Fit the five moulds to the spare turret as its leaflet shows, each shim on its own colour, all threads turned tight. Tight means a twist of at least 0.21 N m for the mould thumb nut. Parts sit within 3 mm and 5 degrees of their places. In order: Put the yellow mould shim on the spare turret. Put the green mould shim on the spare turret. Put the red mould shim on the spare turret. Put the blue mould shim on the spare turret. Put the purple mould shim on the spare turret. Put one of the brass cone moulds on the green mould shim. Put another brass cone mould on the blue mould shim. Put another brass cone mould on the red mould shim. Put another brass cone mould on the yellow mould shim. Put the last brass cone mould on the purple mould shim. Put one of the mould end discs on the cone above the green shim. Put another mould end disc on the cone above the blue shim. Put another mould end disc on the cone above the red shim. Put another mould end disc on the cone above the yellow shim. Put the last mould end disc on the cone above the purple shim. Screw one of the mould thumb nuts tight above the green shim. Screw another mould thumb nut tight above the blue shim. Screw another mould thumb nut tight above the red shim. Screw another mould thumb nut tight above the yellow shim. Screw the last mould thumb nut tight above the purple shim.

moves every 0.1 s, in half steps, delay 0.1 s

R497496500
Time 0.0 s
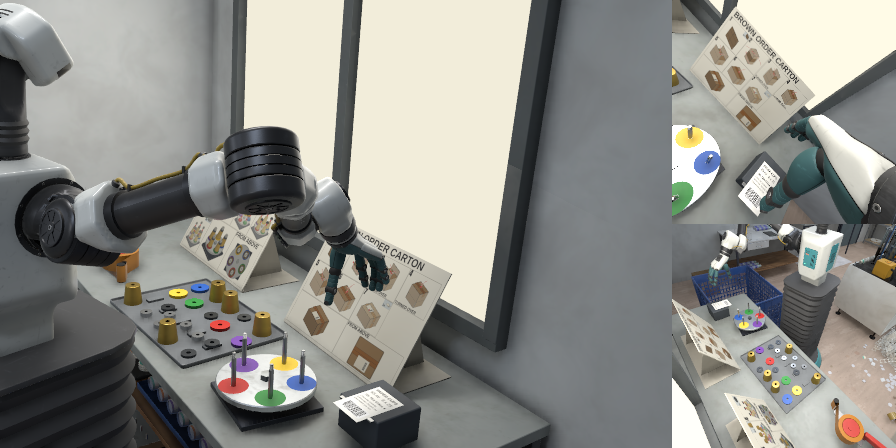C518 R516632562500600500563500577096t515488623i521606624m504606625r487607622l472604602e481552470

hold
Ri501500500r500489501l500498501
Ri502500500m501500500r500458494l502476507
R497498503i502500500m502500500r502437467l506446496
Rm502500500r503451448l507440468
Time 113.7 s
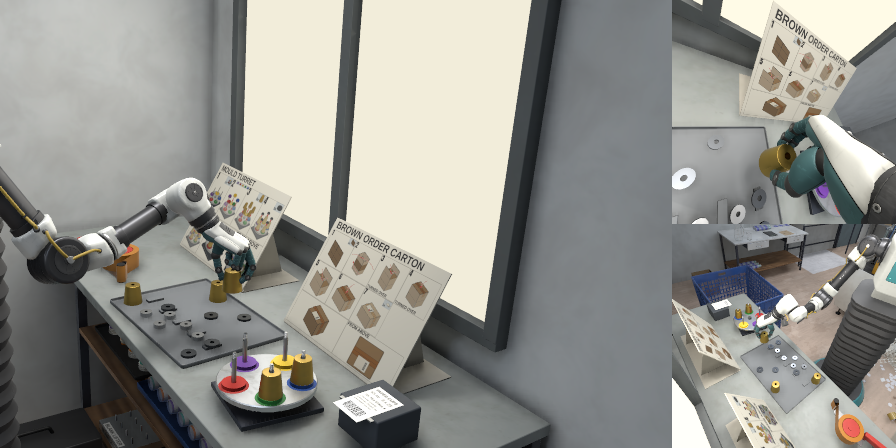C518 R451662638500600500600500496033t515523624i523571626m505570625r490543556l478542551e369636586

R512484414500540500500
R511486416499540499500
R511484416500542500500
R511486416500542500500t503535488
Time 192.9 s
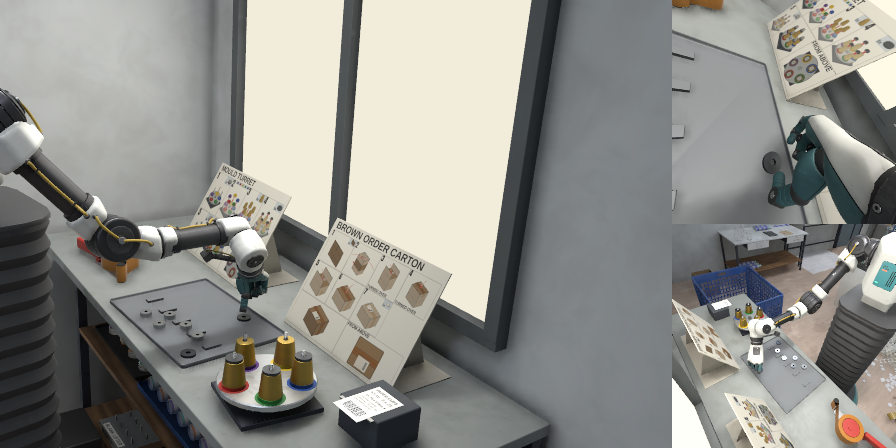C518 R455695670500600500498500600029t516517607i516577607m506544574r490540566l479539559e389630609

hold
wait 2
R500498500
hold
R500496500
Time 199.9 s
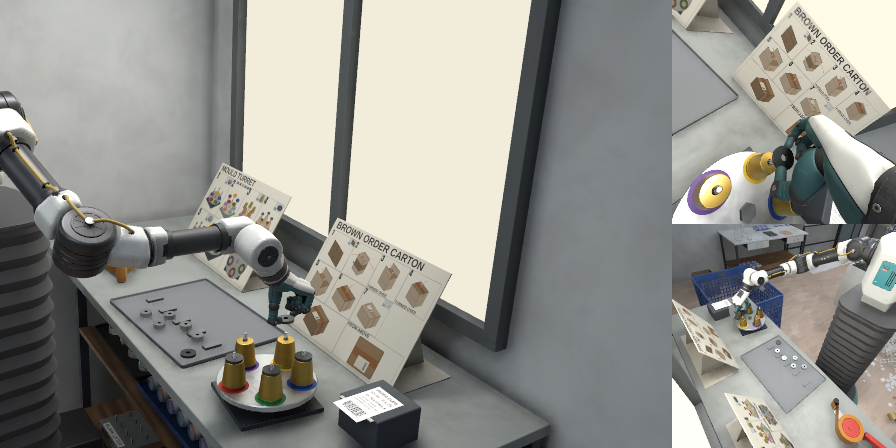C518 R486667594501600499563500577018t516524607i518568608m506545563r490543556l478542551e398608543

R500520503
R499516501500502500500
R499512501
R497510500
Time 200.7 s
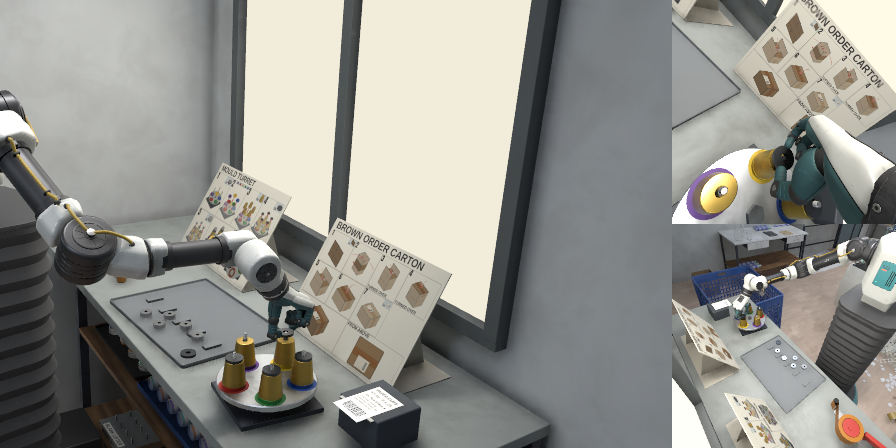C518 R486674594500600499564500577018t516524607i518568608m506545563r490543556l478542551e397613547

R499510501
R497504500
R497500500
hold
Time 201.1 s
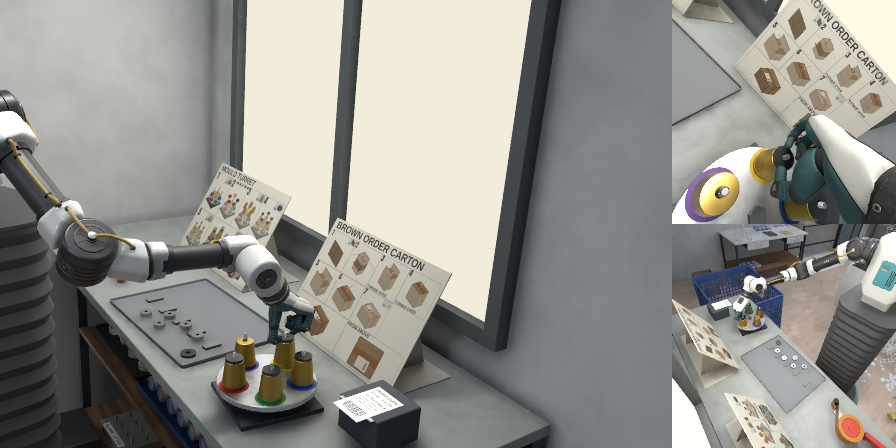C518 R486677594500600499564500577018t516524607i518568608m506545563r490543556l478542551e397615549

hold
Rt500503498i500496498
Rt499500500i500499500
Rt500498500i500502500
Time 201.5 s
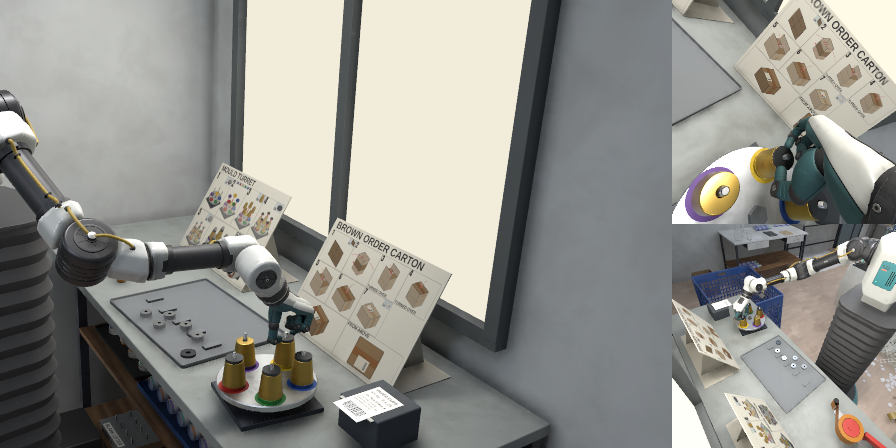C518 R486677594500600499564500577018t516524607i517568608m506545563r490543556l478542551e397615549

Rt500495501i500504500
Rt498492501i499509500m500499503r500499502l500499501
Rt499494500m500499506r500497503l501498505
Rt500497499i499504500m500500506r500498506l500499504
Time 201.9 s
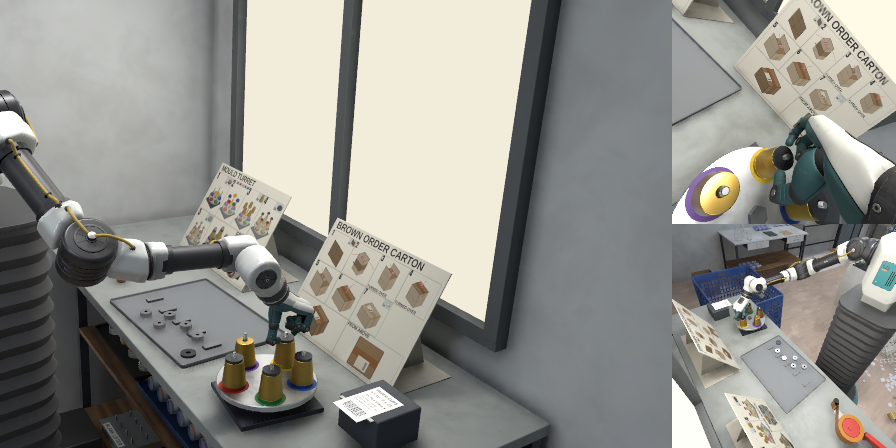C518 R486677594500600499564500577029t515517608i517576608m506544566r490541558l478540552e397615549

Rt501500499m500500506r500499504l501498504
Rm500499505l500499504
R497494500m500499504r500500502l501499504
R497482500r500500502
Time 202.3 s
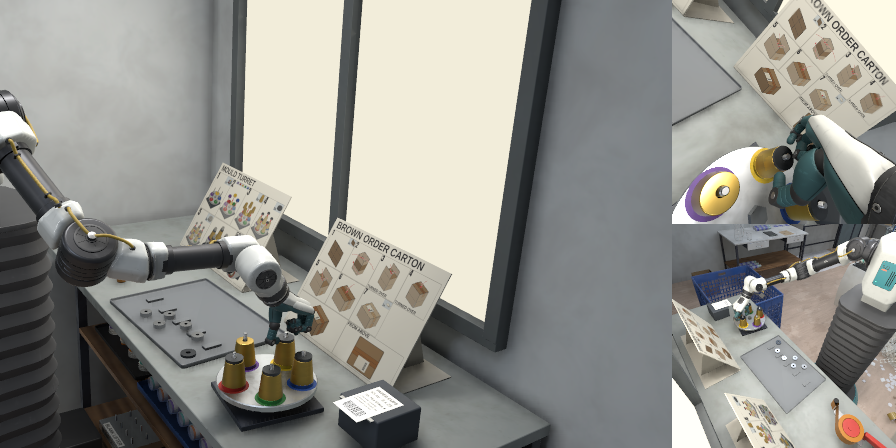C518 R486677594500600499564500577029t515517607i516577608m506544573r490540562l478539557e397615549

R497462500r500500502
R489442503500508500500r500500502
R471426511500522500500r500500502
R447434520500534500500
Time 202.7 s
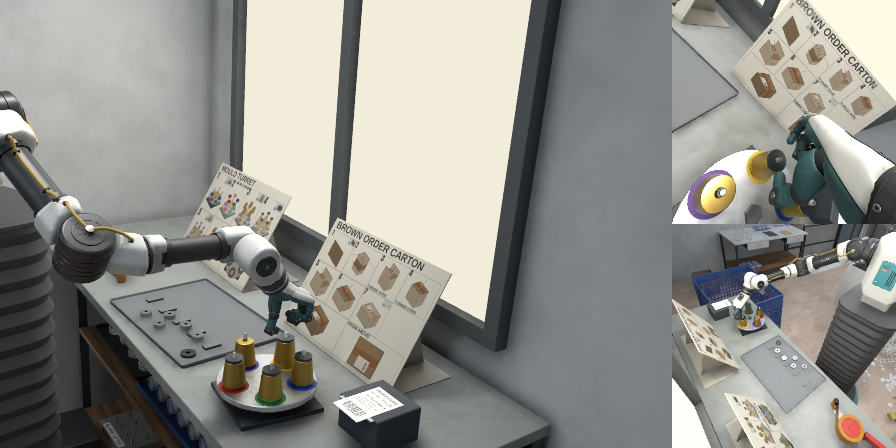C518 R484668595500600499569500573029t515517607i516577608m506544574r490540565l479539559e397609542

R427458531500538500500
R411484539501540501500
R405498543501542501500
R399506544501546501500
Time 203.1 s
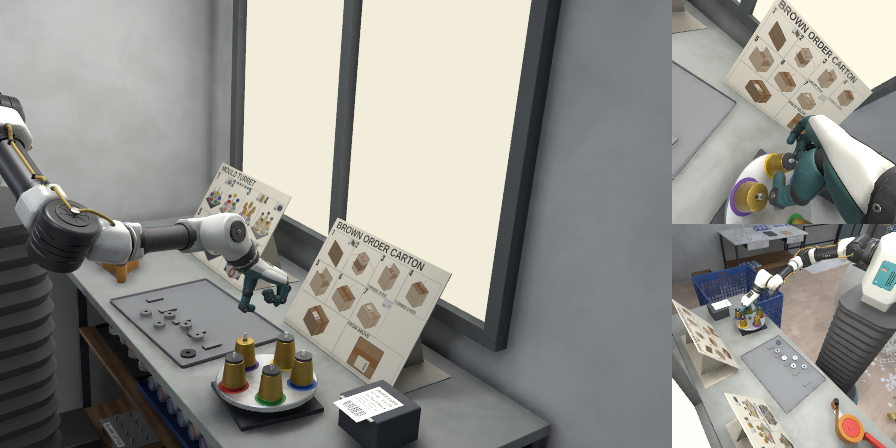C518 R468663601500600499585500553029t516517607i516577608m506544574r490540565l479539559e392602532

R399512544501546501500
R403516542500546500500
R411520539500542500500
R416528537500540500500
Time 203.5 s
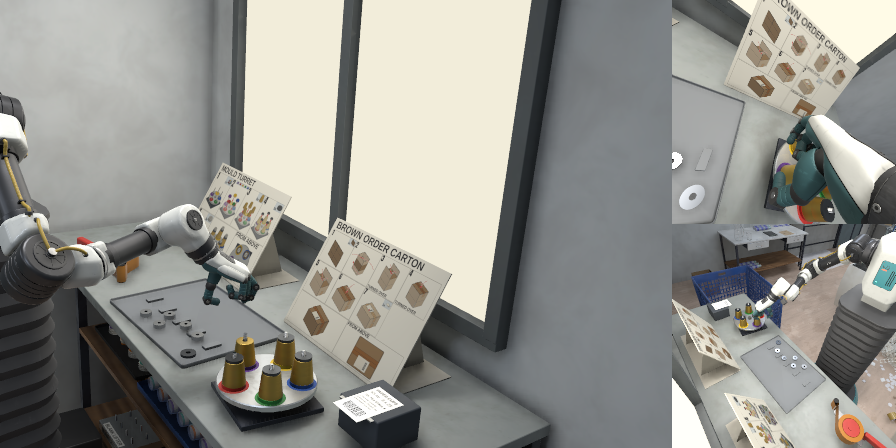C518 R452665608500600500596500528029t516517607i516577608m506544574r490540565l479539559e381619536

R420540535499540501500
R425552535499542501500
R431566532499544501500
R442582526500544500500
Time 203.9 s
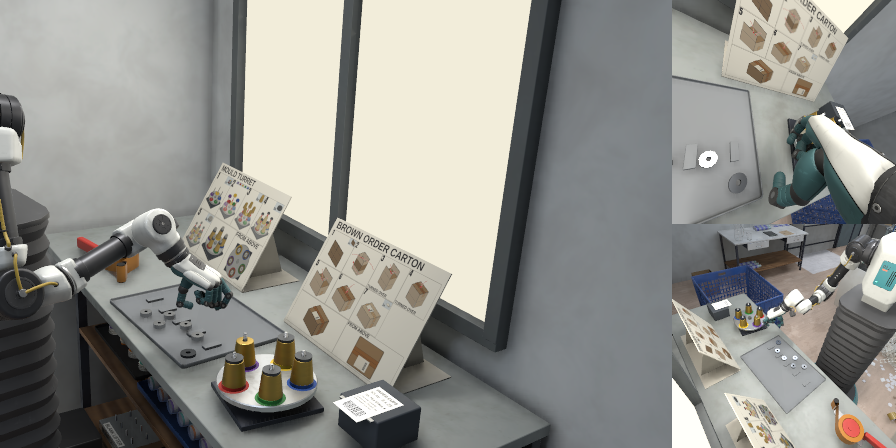C518 R437674615500600500600500500029t516517607i516577608m506544574r490540565l479539559e357643559

R456590519500544500500
R472590513500540500500
R486570506500532500500
R495538503
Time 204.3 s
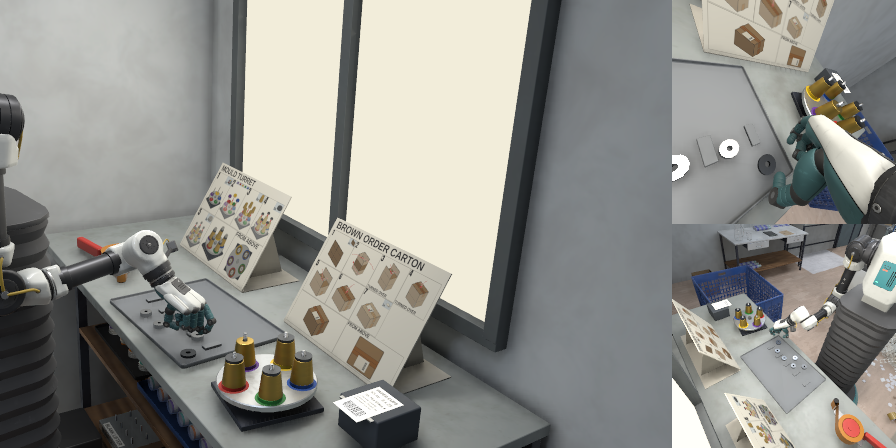C518 R429691618499600500596501471029t516517607i516577608m506544574r490540565l479539559e341649576

hold
hold
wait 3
R501498501
hold
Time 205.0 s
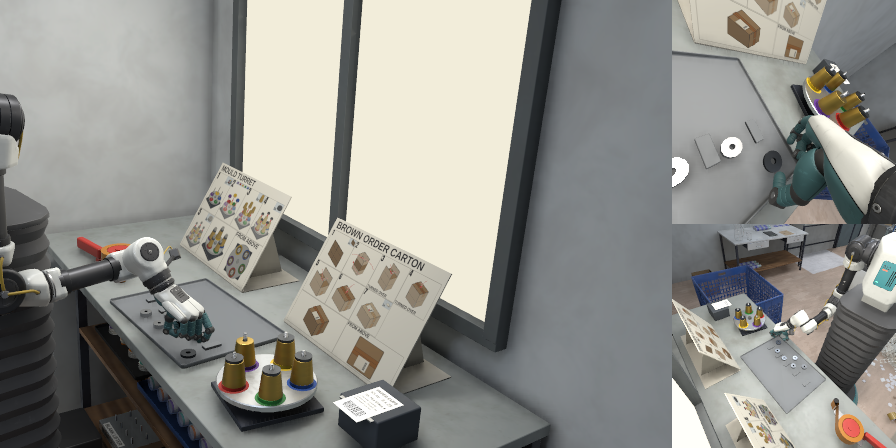C518 R429694619500600501594501467029t516517607i516577608m506544574r490540565l479539559e340649579

hold
hold
R499510501499502499500
R499522499
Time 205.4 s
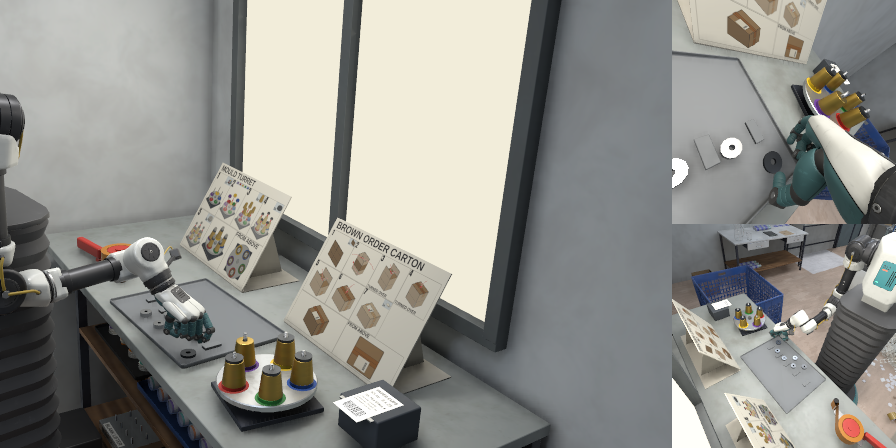C518 R429694618500600501594500467029t516517607i516577608m506544574r490540565l479539559e341649578

R497528500
R497524500
R499518501
R499514501
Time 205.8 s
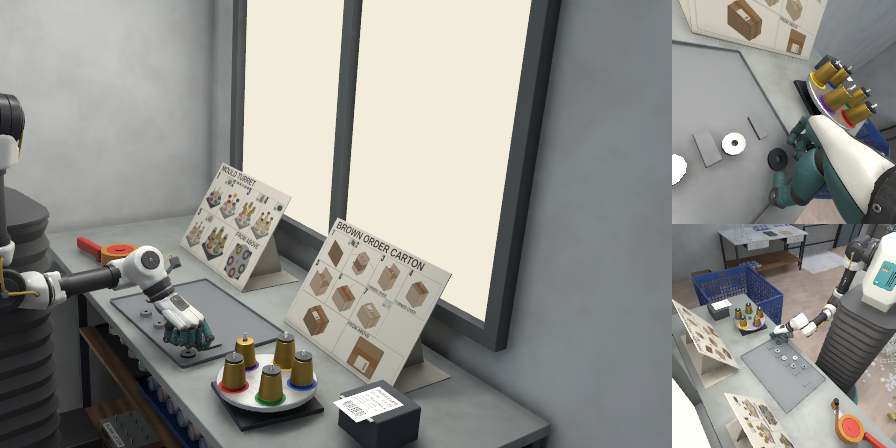C518 R429700618500600500594500467029t516517607i516577608m506544574r490540565l479539559e340649579

R500512500
R499510501
R500510503497500500500
R500510503
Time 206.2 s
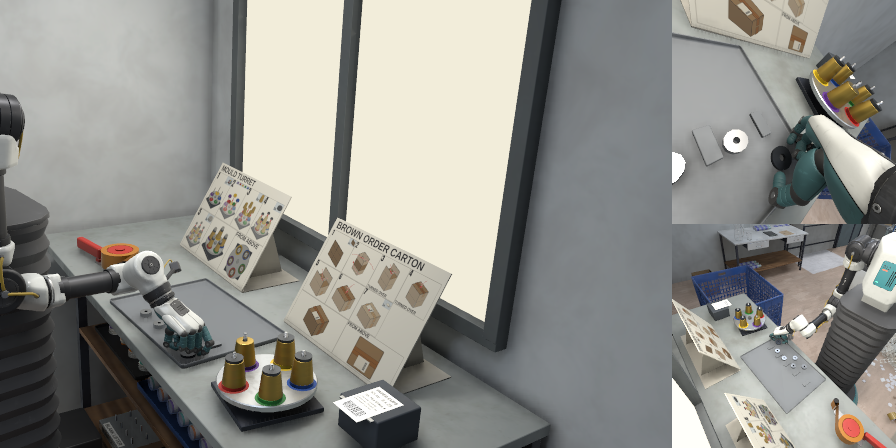C518 R429703618500600500594500467029t516517607i516577608m506544574r490540565l479539559e340649579

R499508501
hold
hold
Rt501506499i500495500
hold
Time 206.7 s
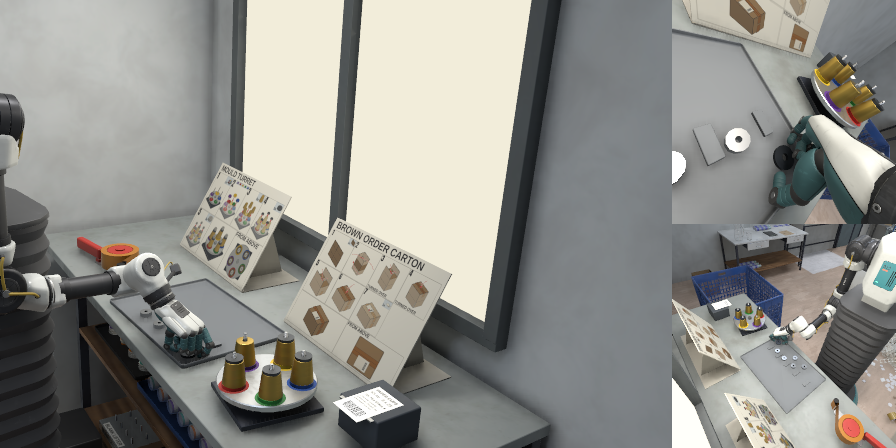C518 R429704618500600499594499466028t516517607i516577607m506544574r490540565l479539559e340649580

Rt501505500i501495500
Ri501495500
Ri500495500
Rt500499500i500500501
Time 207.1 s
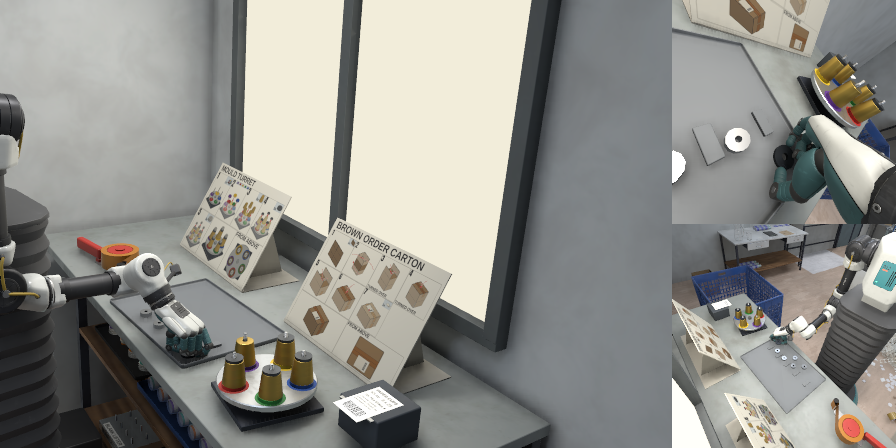C518 R429704618500600499594499466019t517523606i517570607m506544574r490540565l479539559e340649580

Ri500499500
Rt500503499i501496499m500500497r500501498l500501498
Rt500506498i501494498r500500497l501500497
Rm500500497l501500497
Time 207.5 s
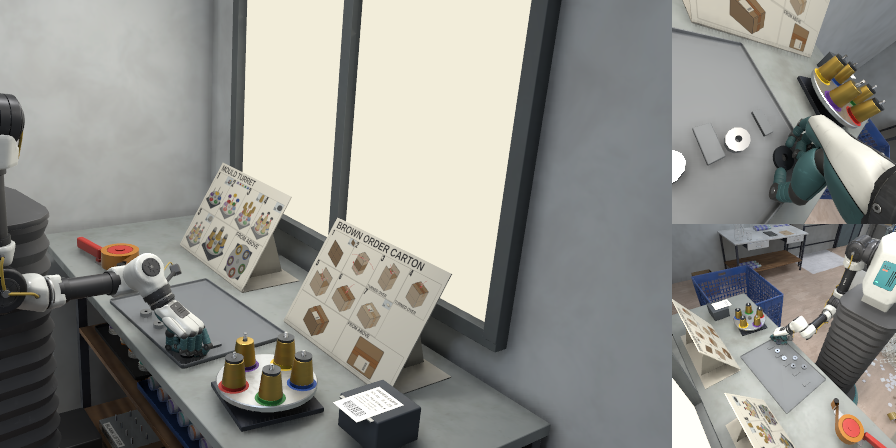C518 R429704618500600499594500466019t516522606i517569607m506544573r490540565l479539559e340649580

R499498501t501508498i501492498m500500497r500500497l501500497
R499490501m500500497r500500497
R500482500m500500497r500500497l500500498
R501472501m500500497r500500497l500500498
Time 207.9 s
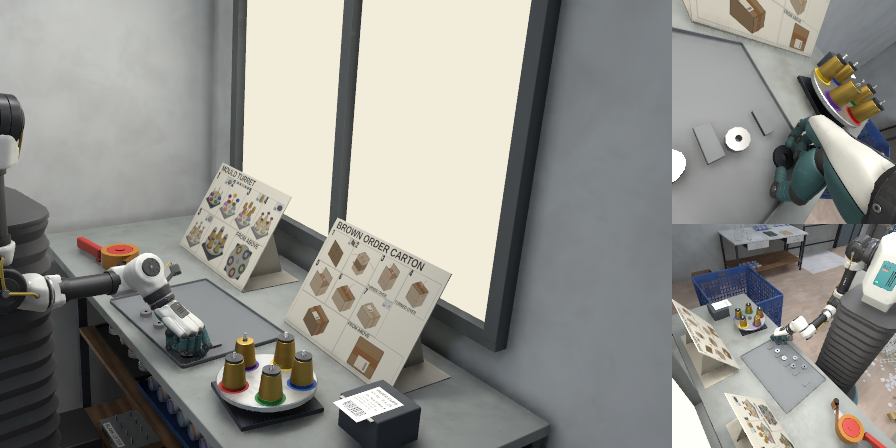C518 R429703618500600499594500466017t516524607i517568607m506544568r491540561l480539555e340649579

R501464501
R500446503m500500497r499501498l500501498
R503426500
R511404494
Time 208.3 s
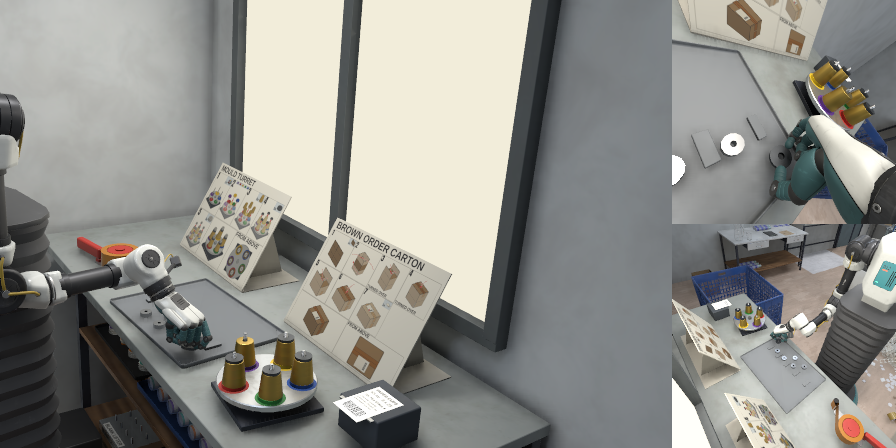C518 R429695618500600499594500466016t517525606i517567607m506544565r490540558l479540552e341649579

R523392483t500506499i501494499m500501498r500501499l500501499
R541394469501500501500
R557404457t500500502i500498503m500499511r500499509l500499508
R546438466500500500500t500500502i500498503
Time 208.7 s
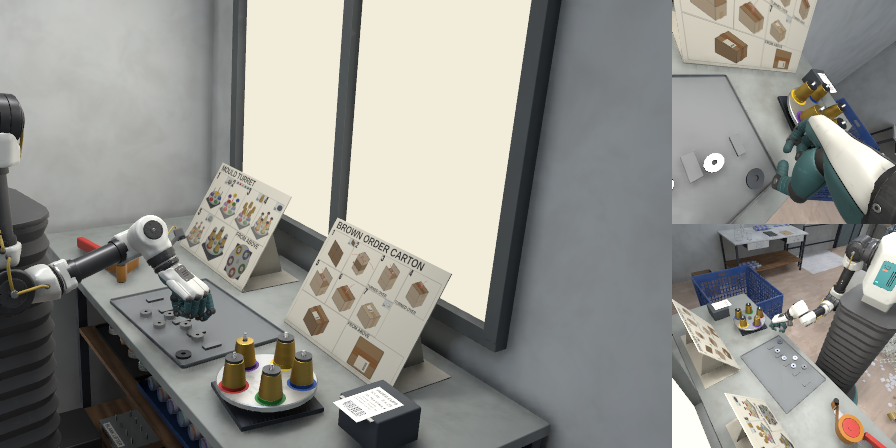C518 R433678615500600500594500466004t517533604i519558605m506545563r490541557l478541551e348648575

R522472485t500501502i500497502m500500509
R500496500t500504500i500495500
Rt500505500i500495500
R497496503i500496500
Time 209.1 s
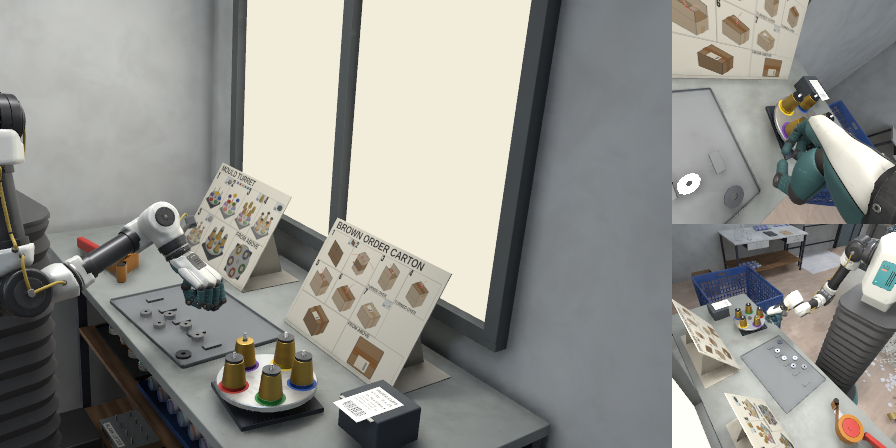C518 R439670610500600500594500466000t517534607i519555608m506543574r490540566l478539560e357645568

R499492501t500492500i499512500
R500472500t499481500i497524499
R493460505500502500500t498482500
R473468516
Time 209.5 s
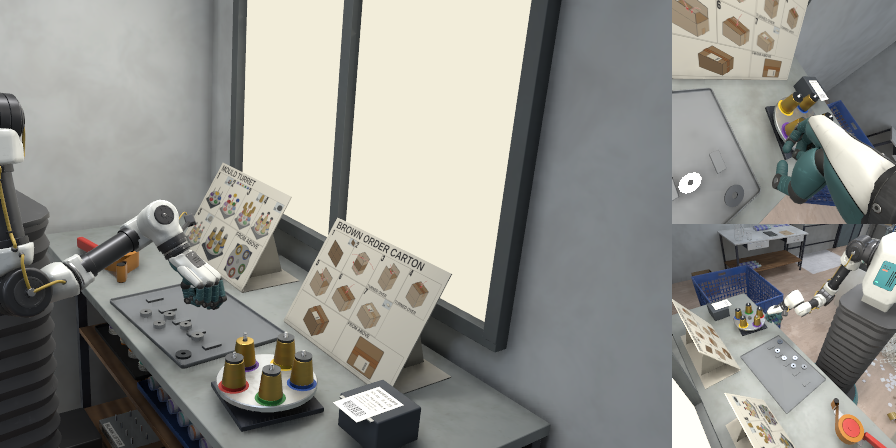C518 R439669610500600500594500466011t517528607i518565608m506544574r490540566l478539560e358645568

R456492525500504500500t500496500
R451520528500504500500
R456540525500504500500
R466556517500504500500
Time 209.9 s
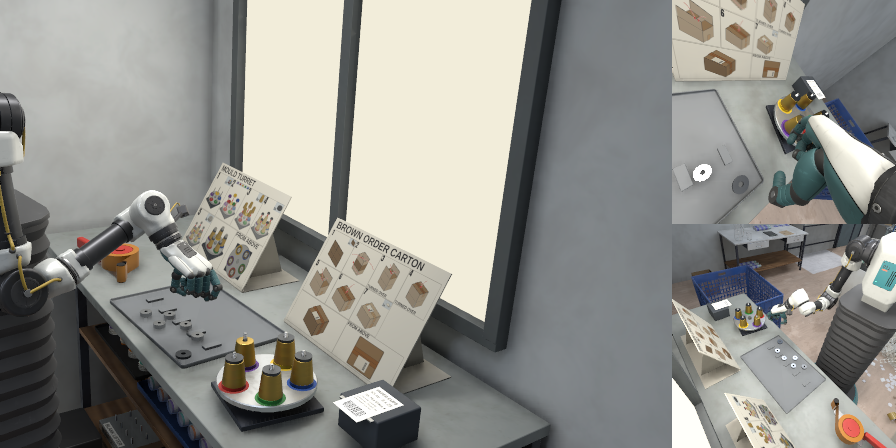C518 R431667614500600500593500464028t516517607i516577607m506544574r490540566l478539560e348648577

R477564511500504500500
R485566508500504500500
R488566508500504500500
R492566506500504500500
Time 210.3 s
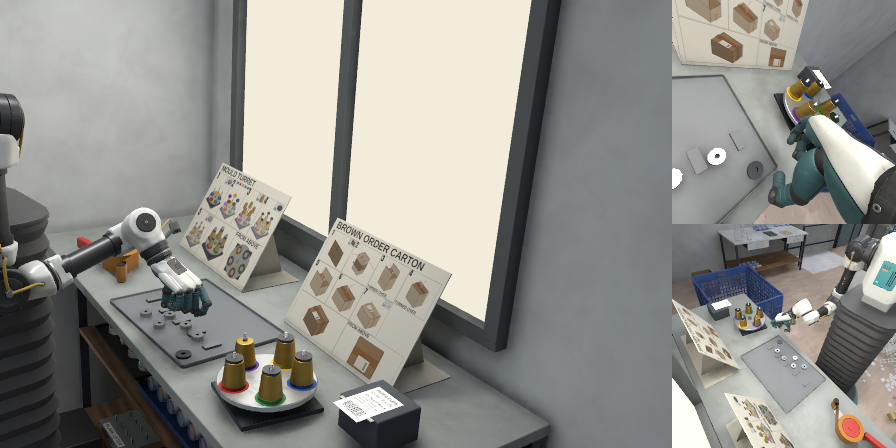C518 R427678616500600500592500462028t516517607i516577607m506544574r490540566l478539560e342649579

R493564505500504500500
R496556502500504500500
R497542503
R499522501
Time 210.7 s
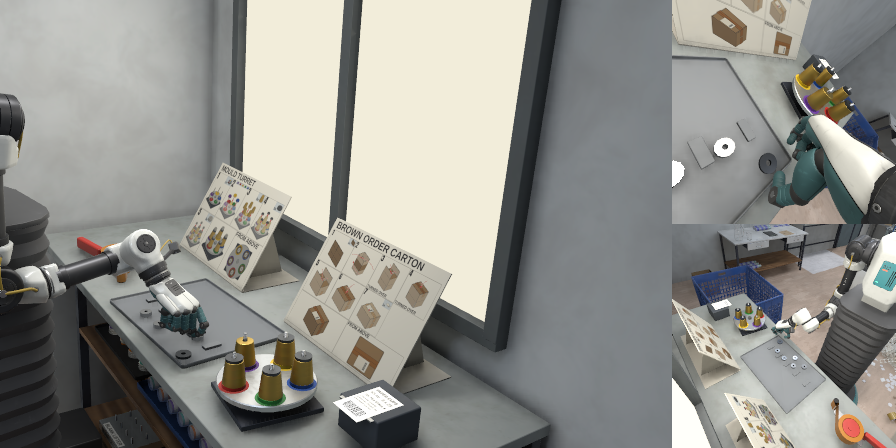C518 R426691617500600500591500459028t516517607i516577607m506544574r490540566l478539560e339649580

hold
hold
hold
R515500495495500490500
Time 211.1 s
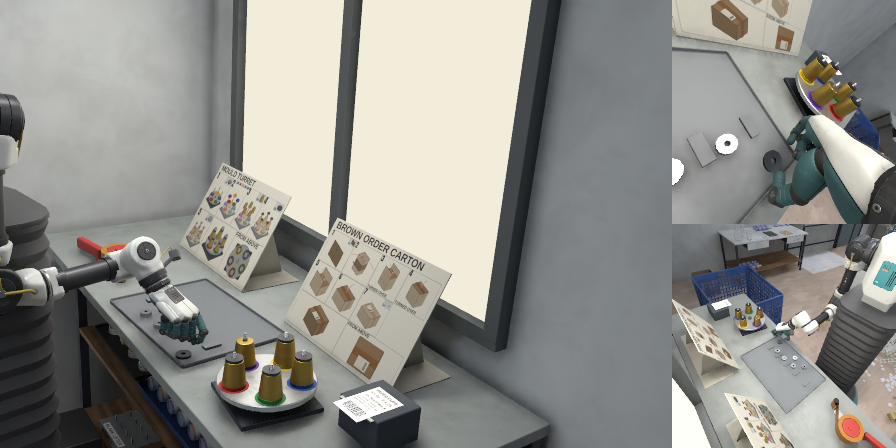C518 R426694617500600500591500459028t516517607i516577607m506544574r490540566l478539560e338649580

R530504487492500479500
R535512485487502472500
R526520489489502474500
R515522495492500482500
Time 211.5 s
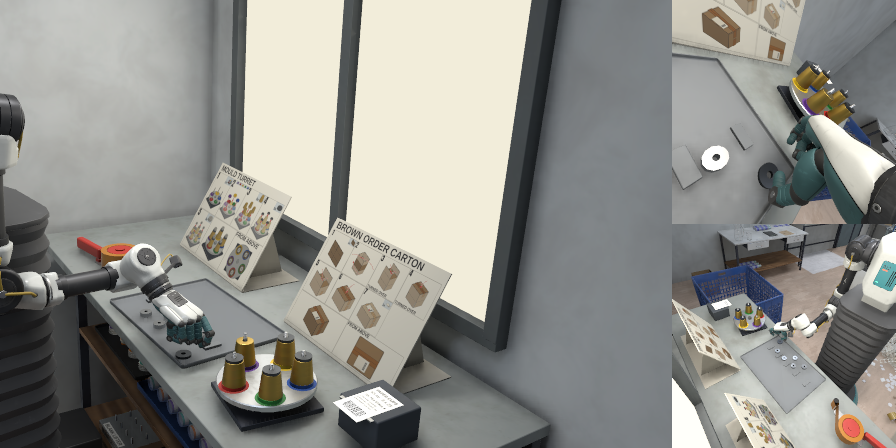C518 R432696614513599494590486459028t516517607i516577607m506544574r490540566l478539560e339649579

R507520498
R501516501
R500514503
R500508508
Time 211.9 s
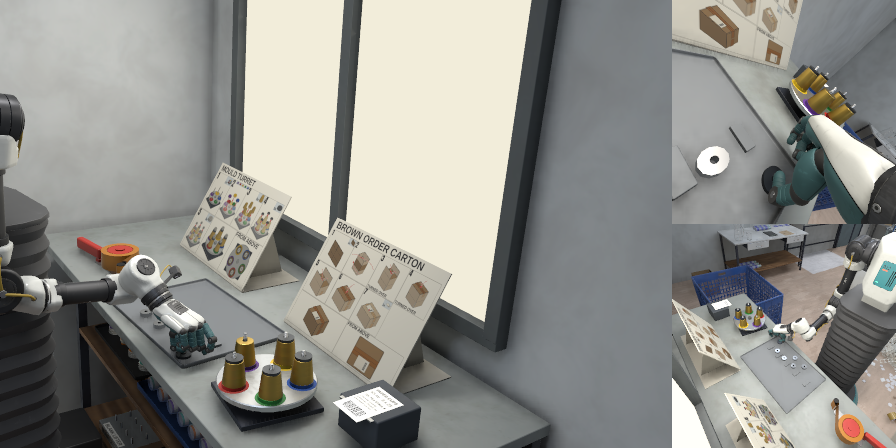C518 R434701614518598491589480460028t516517607i516577607m506544574r490540566l478539560e339649579

R501502517
R500500521
R500500521t500499500
R501500514
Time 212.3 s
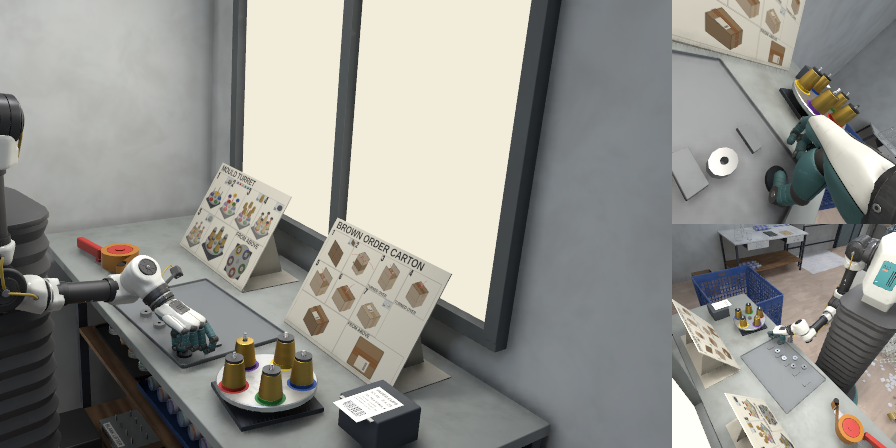C518 R434701616518598492589480460027t516518607i516577607m506544574r490540566l478539560e340649581

hold
R499492501t501498500
R497482503
R493470505503500505500t501499500
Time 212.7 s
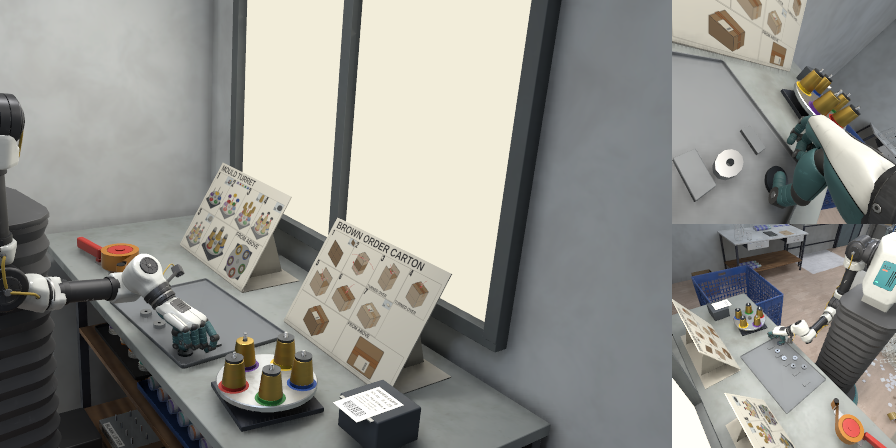C518 R434700617518598492589480459029t516516607i516577607m506544574r490540566l478539560e340649583

R485466508506500514500
R474472511508500521500t500501500
R478484510507500517500
R489492506
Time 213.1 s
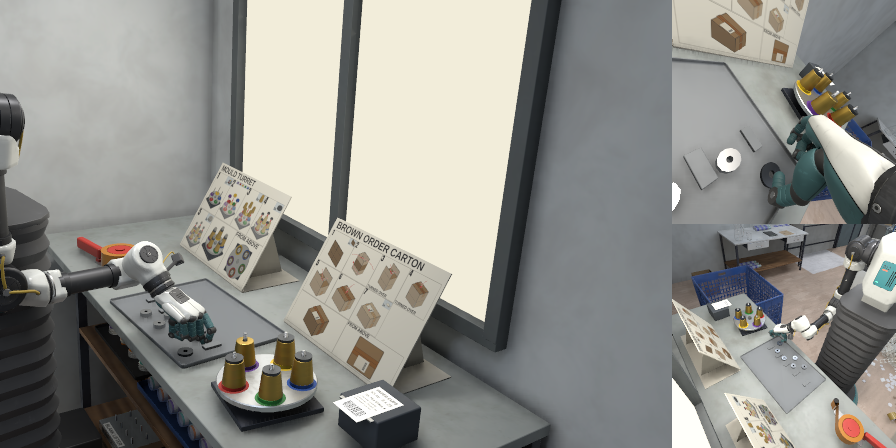C518 R430695619508600496591491459028t516517607i516577607m506544574r490540566l478539560e339649583

hold
hold
R499498501500502500500
hold
hold
